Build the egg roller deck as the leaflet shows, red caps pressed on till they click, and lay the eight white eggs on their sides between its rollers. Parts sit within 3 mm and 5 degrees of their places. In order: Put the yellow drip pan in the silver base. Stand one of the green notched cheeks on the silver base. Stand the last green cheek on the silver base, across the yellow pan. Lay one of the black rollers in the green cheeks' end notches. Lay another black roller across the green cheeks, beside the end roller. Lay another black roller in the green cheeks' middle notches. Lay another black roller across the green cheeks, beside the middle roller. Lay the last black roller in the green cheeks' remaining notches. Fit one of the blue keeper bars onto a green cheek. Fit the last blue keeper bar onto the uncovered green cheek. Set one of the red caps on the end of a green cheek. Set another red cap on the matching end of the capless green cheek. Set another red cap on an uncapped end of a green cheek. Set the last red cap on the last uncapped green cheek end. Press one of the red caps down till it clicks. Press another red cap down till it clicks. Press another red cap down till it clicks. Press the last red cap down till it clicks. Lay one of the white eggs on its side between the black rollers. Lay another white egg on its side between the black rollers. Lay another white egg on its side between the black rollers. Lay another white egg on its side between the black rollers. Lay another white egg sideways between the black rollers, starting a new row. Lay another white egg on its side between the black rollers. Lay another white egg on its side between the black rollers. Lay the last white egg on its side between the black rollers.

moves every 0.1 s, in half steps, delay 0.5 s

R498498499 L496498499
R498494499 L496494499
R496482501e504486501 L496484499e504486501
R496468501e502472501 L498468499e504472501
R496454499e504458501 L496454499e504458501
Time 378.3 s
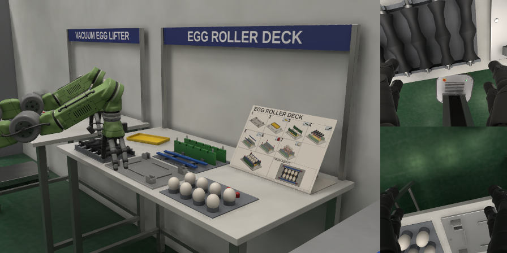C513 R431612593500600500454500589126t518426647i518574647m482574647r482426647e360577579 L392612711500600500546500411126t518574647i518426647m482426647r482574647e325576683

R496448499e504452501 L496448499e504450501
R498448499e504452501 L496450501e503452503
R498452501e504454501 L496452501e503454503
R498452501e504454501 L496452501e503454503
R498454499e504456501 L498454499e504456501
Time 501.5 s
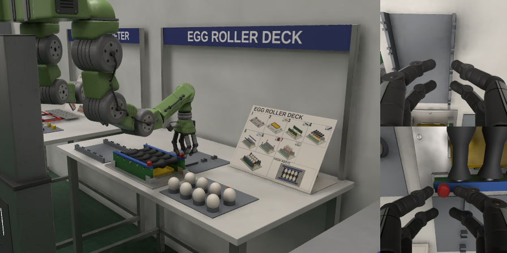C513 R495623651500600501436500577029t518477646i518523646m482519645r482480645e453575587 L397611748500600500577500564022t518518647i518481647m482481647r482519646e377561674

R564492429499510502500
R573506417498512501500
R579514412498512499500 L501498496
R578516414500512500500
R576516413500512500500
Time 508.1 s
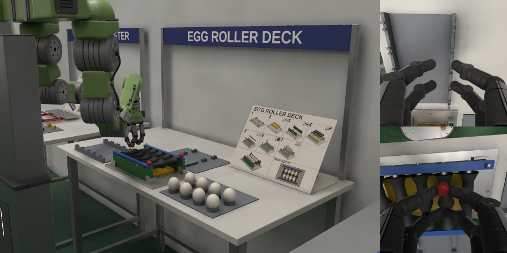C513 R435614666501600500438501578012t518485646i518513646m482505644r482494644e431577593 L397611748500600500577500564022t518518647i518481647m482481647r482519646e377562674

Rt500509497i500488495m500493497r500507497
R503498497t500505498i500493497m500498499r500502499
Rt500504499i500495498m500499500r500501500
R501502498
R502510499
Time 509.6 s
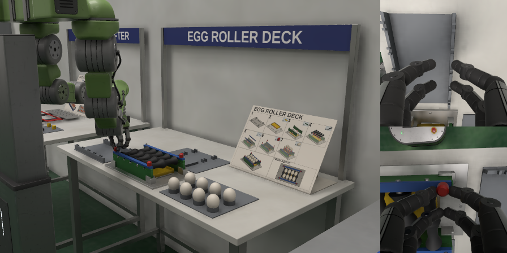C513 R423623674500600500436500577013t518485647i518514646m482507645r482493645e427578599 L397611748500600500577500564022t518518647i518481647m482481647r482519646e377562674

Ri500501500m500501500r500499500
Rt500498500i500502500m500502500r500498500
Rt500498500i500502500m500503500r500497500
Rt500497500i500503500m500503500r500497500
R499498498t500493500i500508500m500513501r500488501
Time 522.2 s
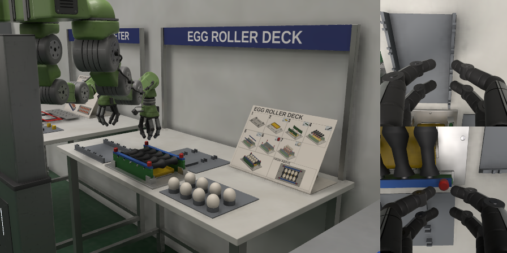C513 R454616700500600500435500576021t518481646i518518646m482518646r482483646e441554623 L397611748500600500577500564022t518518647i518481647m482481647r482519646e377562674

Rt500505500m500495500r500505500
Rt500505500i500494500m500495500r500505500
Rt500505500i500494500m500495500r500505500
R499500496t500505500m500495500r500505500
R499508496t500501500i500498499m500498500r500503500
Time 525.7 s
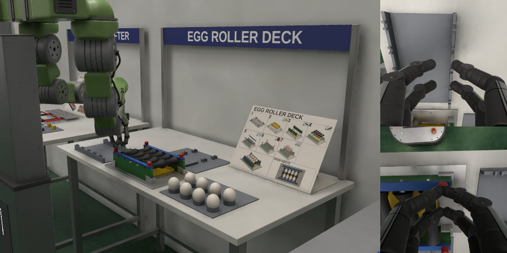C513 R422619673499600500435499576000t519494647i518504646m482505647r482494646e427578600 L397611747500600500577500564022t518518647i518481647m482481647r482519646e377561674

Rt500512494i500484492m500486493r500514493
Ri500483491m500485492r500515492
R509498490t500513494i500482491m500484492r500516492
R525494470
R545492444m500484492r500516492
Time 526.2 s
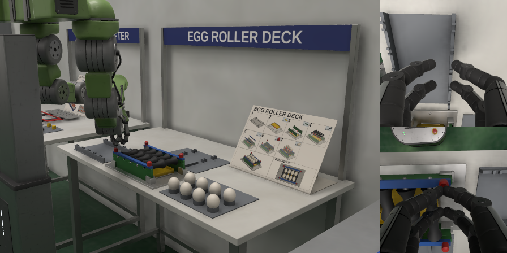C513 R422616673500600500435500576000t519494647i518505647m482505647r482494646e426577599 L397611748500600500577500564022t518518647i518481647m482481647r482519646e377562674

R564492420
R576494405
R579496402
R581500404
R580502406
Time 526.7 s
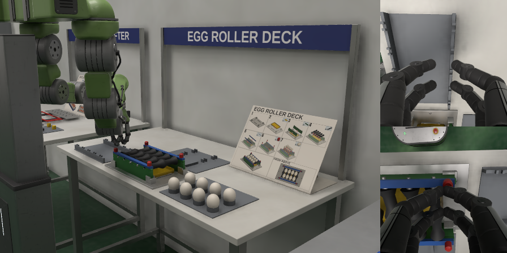C513 R426616669500600500435500576000t519495647i518505647m482505646r482494646e428578594 L397611748500600500577500564022t518518647i518481647m482481647r482519646e377561674

R580502406
R578504406
R572506414
R557506431
R535508456
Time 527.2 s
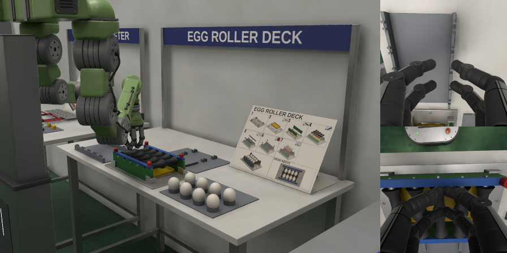C513 R445615646499600501435499576000t519495647i518505647m482505646r482494646e434581572 L397611747500600500577500564022t518518647i518481647m482481647r482519646e377561674

R516514480
R504518493
R501518498
R499518498
R499520496i500482491
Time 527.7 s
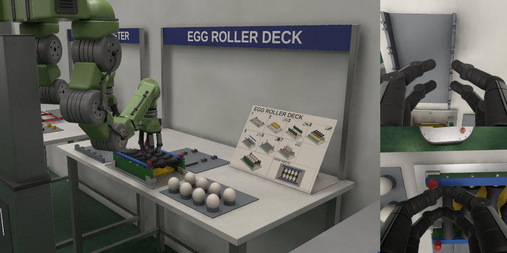C513 R463616625499600501435499576000t519495647i518505647m482505646r482494646e433581559 L397611747500600500577500564022t518518647i518481647m482481647r482519646e377561674

R499522496
Rt500513494i500484493m500485493r500515493
R501512496t500508496i500491497m500492496r500508496
R501490496
R512476503m500491496
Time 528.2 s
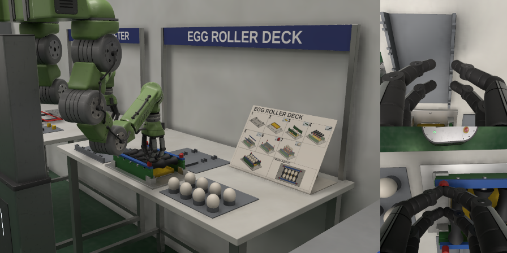C513 R464619624500600500435500576000t519494647i518504646m482505646r482494646e433583559 L397611748500600500577500564022t518518647i518481647m482481647r482519646e377561674

R529474523t500509496i500488495m500490495r500510496
R554480544t500510496i500487494m500488495r500512495
R577490565t500511495i500485493m500487494r500513494
R594494578t500512494i500484492m500486493r500514493
R601500582t500513494i500483491m500485492r500515492
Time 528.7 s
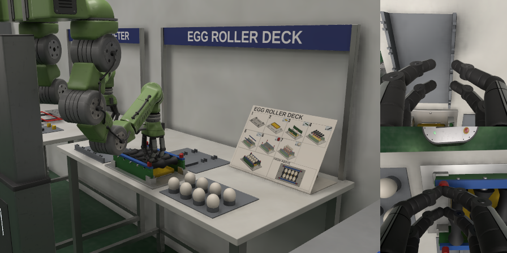C513 R464618625499600499435500576000t519494647i518505647m482505646r482494646e434582560 L397611748500600500577500564022t518518647i518481647m482481647r482519646e377562674

R592502573i500482491m500484492r500516492
R570504555t500513494
R541506532m500484492
R518510511
R502512499
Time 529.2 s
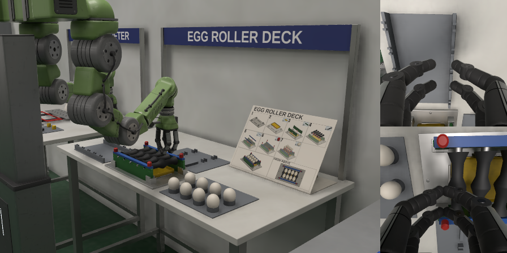C513 R482615640499600499435500576000t519494647i518505647m482505646r482494646e447577580 L397611748500600500577500564022t518518647i518481647m482481647r482519646e377562674

R499514496
R499518498
R501520498
R501524496
hold
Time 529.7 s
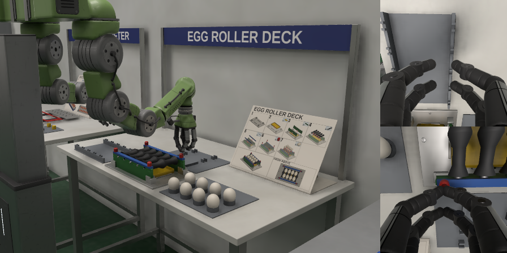C513 R495618651500600499435500576000t519495647i518505647m482505646r482494646e454576589 L397611748500600500577500564022t518518647i518481647m482481647r482519646e377562674

R500506494
R500474494
R501456496
R499464498
hold
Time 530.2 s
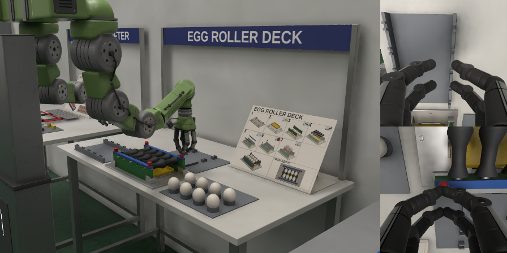C513 R495619651500600500435500576000t519494647i518504645m482505646r482494646e455577589 L396611747500600500577500564022t518518647i518481647m482481647r482519646e377561674

R497496495
hold
B498499504
B491495517
B481489535
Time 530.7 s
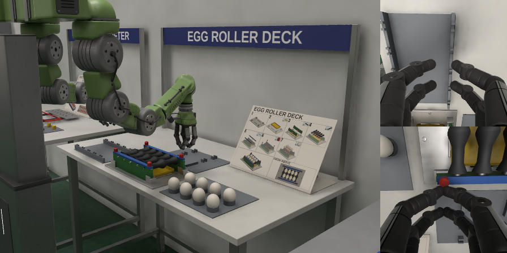C513 R495614651500600500435500576000t519494647i518505647m482505646r482494646e455574589 L397611748500600500577500564022t518518647i518481647m482481647r482519646e377562674

B473483551
B469480559
B470481559
B474484549
B483490532
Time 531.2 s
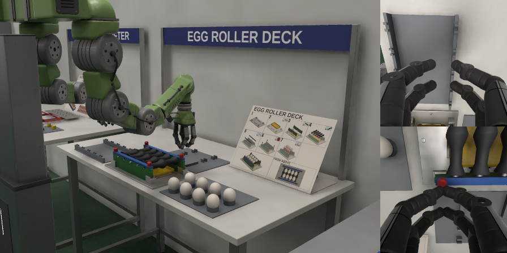C513 R492614653500600499433500574000t519494647i518505647m482505646r482494646e452574588 L391612747499600499575501566022t518518647i518481647m482481647r482519646e370562669

hold
hold
hold
hold
hold
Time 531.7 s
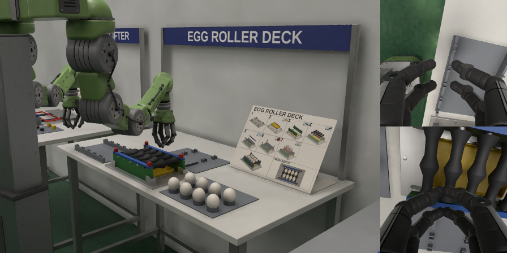C513 R470613653500600500420500560000t519494647i518505647m482505646r482494646e445574586 L353610726500600501561499579022t518518647i518481647m482481647r482519646e350561650

hold
hold
hold
hold
hold
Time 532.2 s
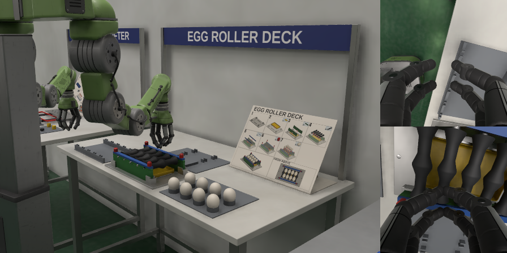C513 R470614656500600499419500559000t519494647i518505647m482505646r482494646e445574586 L352612728500600499560501580022t518518647i518481647m482481647r482519646e349562650

R516496480504490501500
R534490451508480500500t500507496i500489494m500490495r500510495
R557494423514466502500t500490499i500507499m500508499r500492499
R572500406518454503500t500481500i500525500m500525501r500476501
R583506397520450503500t500476500i500529501m500529501r500472501
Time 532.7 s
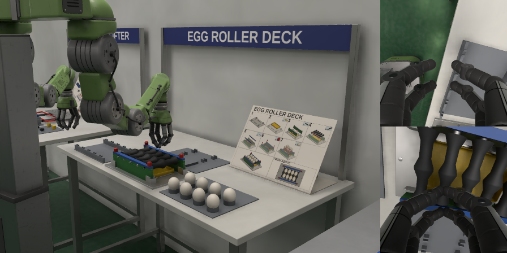C513 R470614655500600500419500559000t519494647i518505647m482505646r482494646e445574586 L352611727500600500560500580022t518518647i518481647m482481647r482519646e349561650

R586508395520450503500t500479500r500478501
R586510395518450503500
R586512395518450503500t500495500
R586512395518452501500
R586512393516454500500
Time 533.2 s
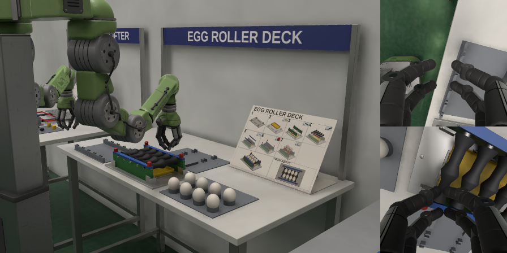C513 R482613639497599511406493534019t519481647i518517646m482518647r482482646e447579569 L352611726500600500560500580022t518518647i518481647m482481647r482519646e349561650

R586512393516454500500
R587512396516454500500
R587512396518452501500
R587512396518450501500
R587512396518452501500
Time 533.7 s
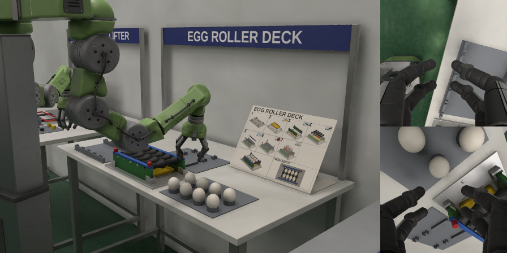C513 R505616612486596525401488489052t519465647i518534647m482535647r482466647e453579556 L352611727500600500560500580022t518518647i518481647m482481647r482519646e349561650

R586512395516452500500
R581518402516454500500
R572528414515456500500
R540542447509472498500
R509556482503486497500
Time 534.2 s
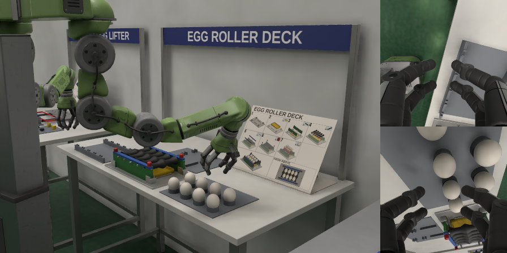C513 R527619585471590532416492447052t519465647i518534647m482535647r482465647e472568549 L352611726500600500560500580022t518518647i518481647m482481647r482519646e349561650

R485560508499496498500
R476552518
R476540518
R482530514
R490516506
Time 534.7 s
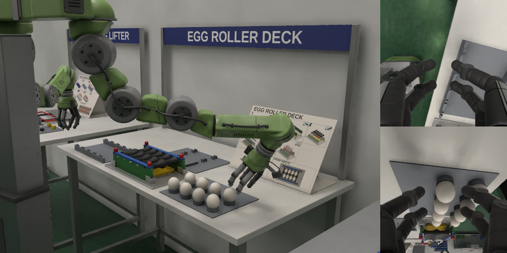C513 R543627565458585533438500422053t519465647i518534647m482535647r482465647e493559543 L353611726500600500560500580022t518518647i518481647m482481647r482519646e349561650

hold
hold
hold
R496498501t500503500i500497500m500497500r500503500
R491498502t500505500i500494500m500495500r500508500
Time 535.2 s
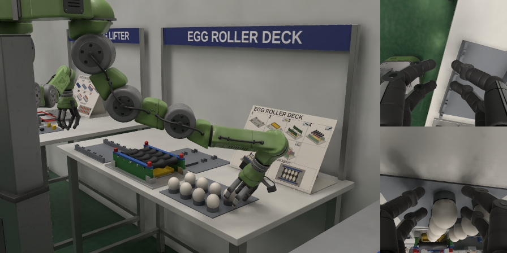C513 R538639569459586531439499421052t518465647i518534647m482535647r482465647e490565545 L352611726500600500560500580022t518518647i518481647m482481647r482519646e349561650

Rt500505500m500495500r500506500
Rt500505500i500494500m500494500r500505500
R498498499t500505500i500494500m500494500r500505500
R498494499t500501500i500498500m500498500r500501500
R498474499t500504499i500494498m500493498r500507498
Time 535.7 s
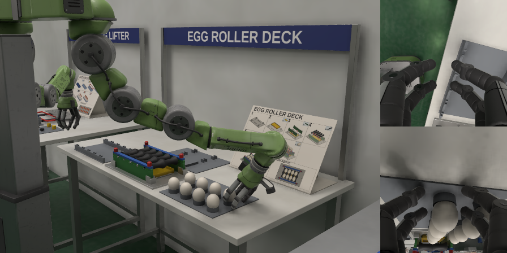C513 R538639569459586531439500421050t518467647i518533647m482534647r482467647e489566545 L352611726500600500560500580022t518518647i518481647m482481647r482519646e349561650

R498452499t500508497i500488496m500486496r500514496
R495438503t500512496i500483494m500481494r500519494
R492434508501498498500i500487496
R480428526501492490500t500502500i500495499m500484496r500515496
R468428547500484479500t500492504i500513505m500497501r500502501
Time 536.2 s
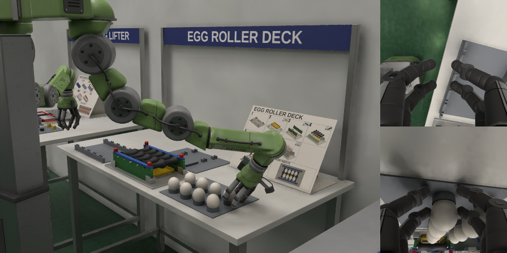C513 R538638569459586531439499421037t518473647i518526647m482529647r482472647e488565545 L352611726500600500560500580022t518518647i518481647m482481647r482519646e349562650

R450434573500476469500i500514505
R435444592501472461500m500496500r500503500
R424462601501472459500t500498500m500495499r500505499
R421478604503472461500m500494498
R421490604502472463500r500506499
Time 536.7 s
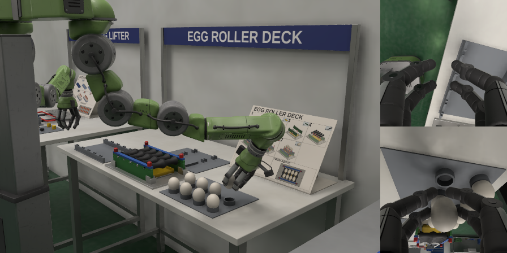C513 R536622573463588530441503419011t518484644i518511642m482527646r482474646e480562547 L352611726500600500560500580022t518518647i518481647m482481647r482519646e349562650

R421496603503474461500m500493498r500507499
R418500600505472460500
R417500597506472458500m500492498r500508498
R415500597506472458500
R415500597505474460500m500491498r500509498
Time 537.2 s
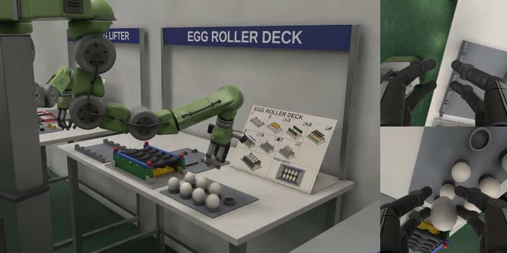C513 R519611597490597524467520408032t518476646i518524647m482527647r482472647e454571553 L352611727500600500560500580022t518518647i518481647m482481647r482519646e349561650

R417502597505474460500r500509498
R417504595508474458500m500490498r500510498
R415504595509472455500r500510497
R413504594507472454500r500511497
R413504594507472454500m500489497
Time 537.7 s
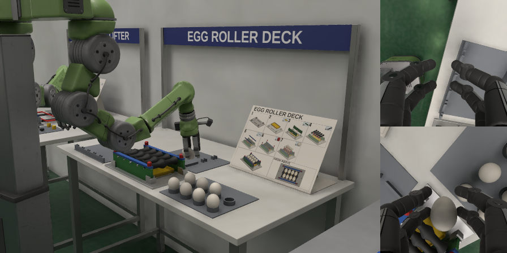C513 R499611624521594527500528404032t518476646i518524647m482527647r482473647e437579552 L352611727500600500560500580022t518518647i518481647m482481647r482519646e349561650

R413504594506474456500r500511497
R414504592506476458500m500488497
R414504592505476460500m500487497r500512497
R420506584506478464500
R431506574504480470500r500513496
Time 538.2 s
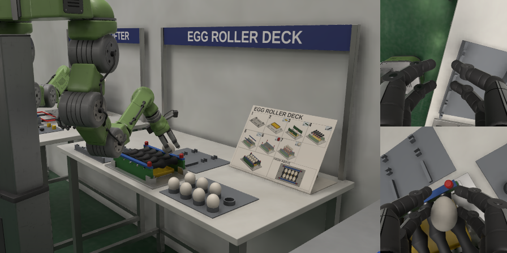C513 R477612650548579539533525409032t518476646i518524647m482527647r482473647e431584554 L352611727500600500560500580022t518518647i518481647m482481647r482519646e349561650

R452508551503484474500m500486496
R473508528504488478500
R491506510501492488500m500485496r500514496
R499500502501496496500
Rm500485496
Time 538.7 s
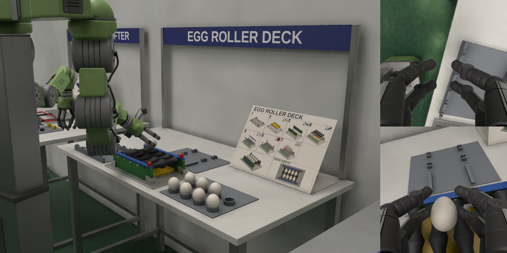C513 R456613674563557553558512419032t518476646i518524647m482527647r482473647e426585566 L352611727500600500560500580022t518518647i518481647m482481647r482519646e349562650

Rm500484496r500515496
hold
Rm500484495
Rm500483495r500516496
R501498498
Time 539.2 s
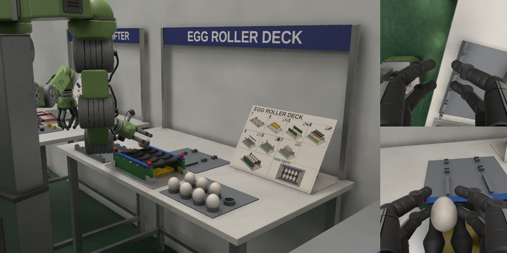C513 R450614681565548559565505424032t518476646i518524647m482527647r482474647e424585568 L352611727500600500560500580022t518518647i518481647m482481647r482519646e349562650

Rm500483495r500517495
Rm500482495
hold
Rr500518495
R503502497
R505506495500498500500m500481494
R505512495r500519494
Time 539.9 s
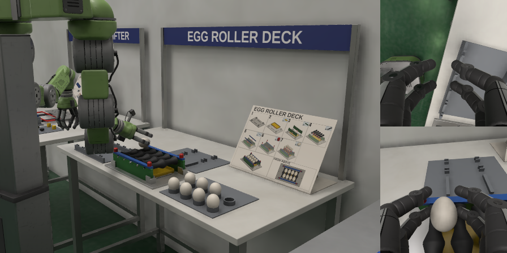C513 R450614681565548559565505424032t518476646i518524647m482526647r482473647e424585568 L352611727500600500560500580022t518518647i518481647m482481647r482519646e349561650

R504520495
R503522497m500480494r500520494
R501520496
R501514496
Rr500521494
Rm500479494
hold
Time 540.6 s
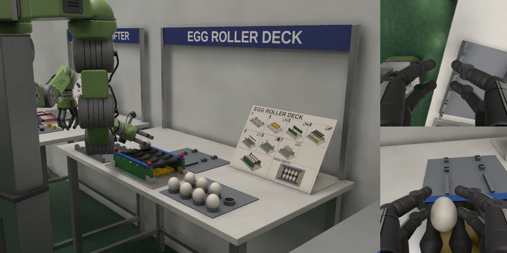C513 R451618680565548559565505424032t518476646i518524647m482526647r482474647e425586567 L352611727500600500560500580022t518518647i518481647m482481647r482519646e349561650

Rr500522493
Rm500479493
Rr500523493
hold
hold
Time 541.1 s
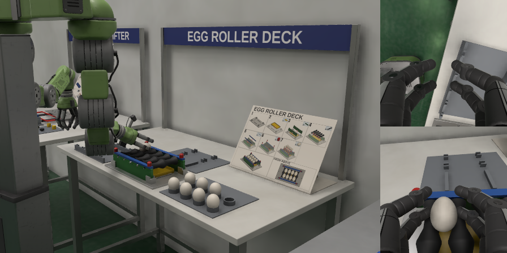C513 R451620680565548559565505424032t518476646i518524647m482526647r482473647e425587567 L352611727500600500560500580022t518518647i518481647m482481647r482519646e349561650

Rt500494500i500506500m500485494r500518494
Rt500488500i500512500m500491496r500511495
Rt500484500i500516500m500499497r500503497
Rt500483500i500518500m500508499r500495499
R499494496t500484500i500517500m500516500r500487500
R499488496m500519501r500483501
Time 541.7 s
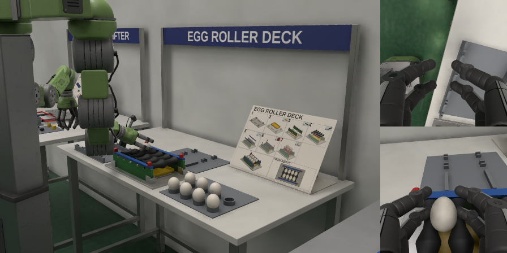C513 R451620680565548559565505424032t518476646i518524647m482526647r482473647e425587567 L352611727500600500560500580022t518518647i518481647m482481647r482519646e349561650

R501478498m500517501r500482501
R501468498m500511501r500487501
R501462498r500492500
R501462498m500503500
R501474498
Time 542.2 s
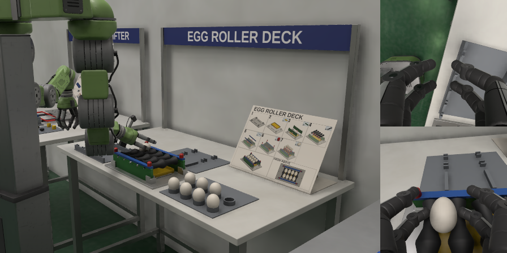C513 R451620680565548559565505424079t518452647i518547647m482536645r482466646e425587567 L352611727500600500560500580022t518518647i518481647m482481647r482519646e349561650

Rm500501500
hold
hold
hold
hold
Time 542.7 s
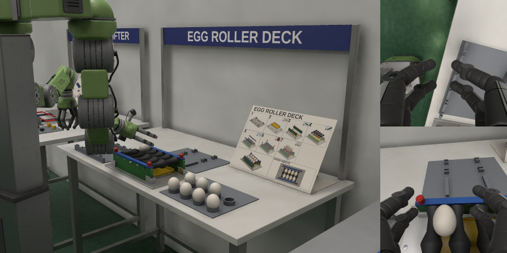C513 R451612680565548559565505425085t518449647i518551647m482550647r482450646e425585567 L352611727500600500560500580022t518518647i518481647m482481647r482519646e349561650

hold
R501496498
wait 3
R514494479500504508500t500506500i500495500m500494500r500506500
R533490457497510518500t500512500i500489500m500489500r500512500
R556490435495518534500i500488500m500488500r500513500
R571492418494524544500t500507500i500488500m500488500r500511500
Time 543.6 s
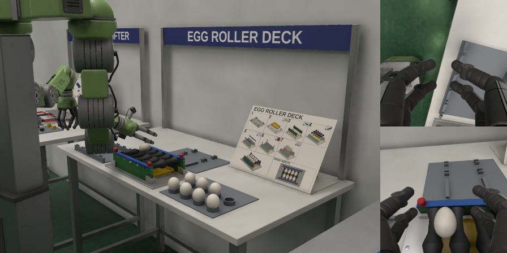C513 R451611680565548559565505424085t518449647i518551647m482551647r482449646e424585567 L352611727500600500560500580022t518518647i518481647m482481647r482519646e349561650

R580492408491524545500t500504500i500495500m500495500r500505500
R586494402489524545500t500504500i500496500m500495500r500504500e523482463 Le499502502
R588494400489524545500t500501500i500498500m500498500
R588496400489526547500t500506499i500489498m500490498r500510498
R586498400488528549500t500502500i500497500m500498500r500502500
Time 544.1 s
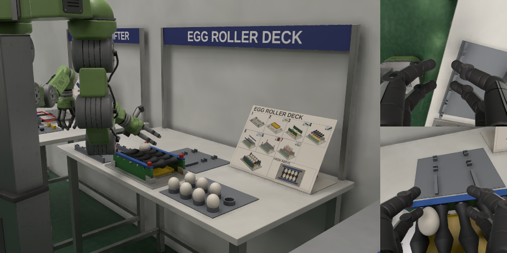C513 R461610668559563551554516418062t518461647i518539647m482539647r482462646e428585560 L352611727500600500560500580022t518518647i518481647m482481647r482519646e349561650

R584496399488530549500t500507499i500491499m500491499r500508499
R584498395488530549500t500499501i500504501m500504501r500496501
R582502392488530549500
R576508391491530545500
R573512388493530540500t500499500i500503500
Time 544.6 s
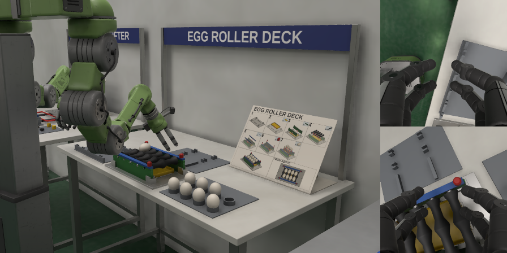C513 R483609643536587534526526407048t518466646i518530646m482531646r482470645e433580553 L352611726500600500560500580022t518518647i518481647m482481647r482519646e349562650

R568514384494528536500
R566516383495526534500
R564518383494528536500
R563520380494528538500
R557518379496528536500
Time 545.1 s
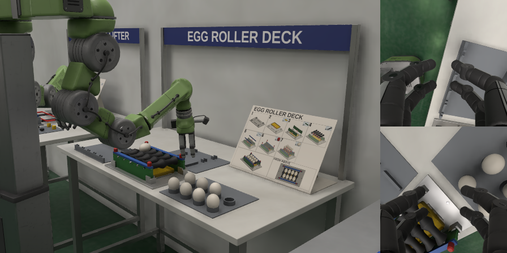C513 R502611615505597523491523403052t518466647i518534647m482534647r482466646e443575553 L352611727500600500560500580022t518518647i518481647m482481647r482519646e349562650

R553520378497528532500
R547520376500526529500
R541522375501524527500
R535530383501524525500
R529538398502522523500
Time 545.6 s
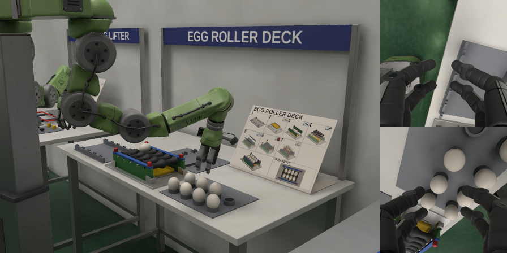C513 R517616585478595522461512409053t518466647i518534647m482534647r482466646e457568550 L352611727500600500560500580022t518518647i518481647m482481647r482519646e349562650

R513550439500514515500e543498473 Le501502502
R497560482
R483560510
R477550516
R477538514
